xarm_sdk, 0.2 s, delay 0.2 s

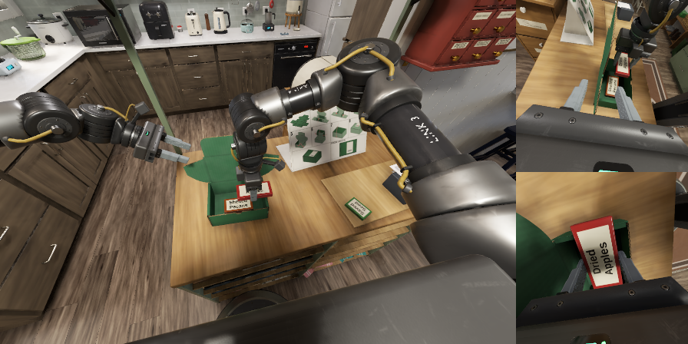R 484 -64 958, -1 -1 -100, -100 4 1, 55. L 576 127 1084, -3 -82 -58, -100 4 0, 51. Base. Head -11 49. Camera 150 -15 1450, 64 -13 -76, -20 -98 0
right.set_servo_cartesian([484.4, -64.0, 958.0, 179.6, -0.5, -92.1])
right.set_gripper_position(426)
left.set_servo_cartesian([576.2, 126.7, 1084.5, -179.7, -54.7, -92.3])
left.set_gripper_position(392)
base.move(0.0, 0.0, 0.0)
head.move(-11.4, 48.7)

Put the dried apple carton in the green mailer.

right.set_servo_cartesian([496.5, -1.8, 900.5, 179.9, -0.3, -92.1])
right.set_gripper_position(353)
left.set_servo_cartesian([576.0, 126.6, 1084.6, -179.7, -54.7, -92.3])
head.move(-11.3, 48.6)
